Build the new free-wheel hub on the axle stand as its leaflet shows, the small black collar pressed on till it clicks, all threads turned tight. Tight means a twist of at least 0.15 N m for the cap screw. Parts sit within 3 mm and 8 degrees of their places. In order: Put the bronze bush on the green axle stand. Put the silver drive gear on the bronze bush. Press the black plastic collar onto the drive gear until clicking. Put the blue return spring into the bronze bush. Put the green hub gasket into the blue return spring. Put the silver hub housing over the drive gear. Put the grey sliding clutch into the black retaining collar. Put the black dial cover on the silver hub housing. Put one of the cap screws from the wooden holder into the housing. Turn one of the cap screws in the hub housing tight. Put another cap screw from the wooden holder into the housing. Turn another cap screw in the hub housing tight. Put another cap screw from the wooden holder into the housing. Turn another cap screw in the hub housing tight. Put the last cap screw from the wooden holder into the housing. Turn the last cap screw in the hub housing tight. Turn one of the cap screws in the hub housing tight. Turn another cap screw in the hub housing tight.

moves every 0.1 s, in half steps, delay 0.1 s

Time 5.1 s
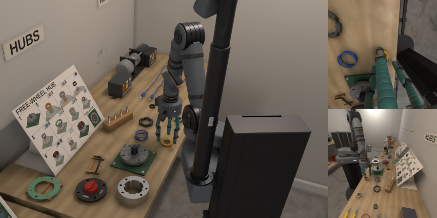C533 R521740566500600500594500535066e531612545

R504528505e491522515
R500526500500498500477e491516515
R500516500e494512506
hold
R500500500
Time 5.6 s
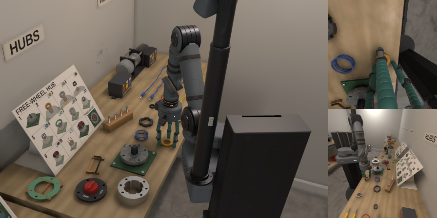C533 R521746566500600499593500536058e529617549

hold
hold
hold
hold
R498482499500500500490
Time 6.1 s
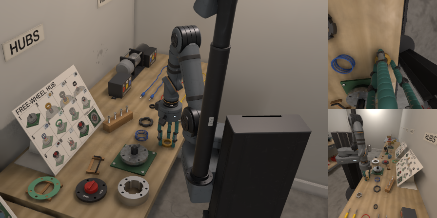C533 R521746566500600499593500536051e529617548

R494462494e510480454
R478446479500496500500e505474423
R459438463501492498500
R442442450501488498500
R431452441500486500500
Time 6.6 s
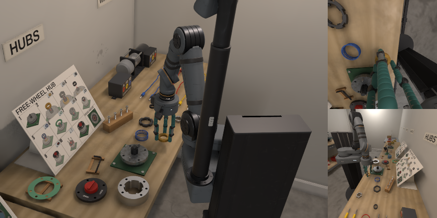C533 R515734561501600500592499540050e530612534

R426458437499484502500
R426458437499484502500
R429458437499484502500
R429460440499486502500
R437478447499488502500
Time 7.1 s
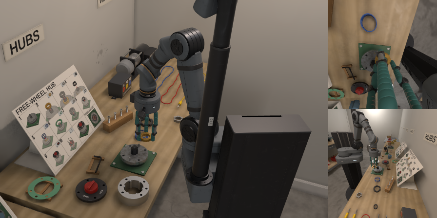C533 R495722544501600500585499553050e527608516

R449500457499490502500
R473518476
R491526492500498500500
R500520500
R502510501
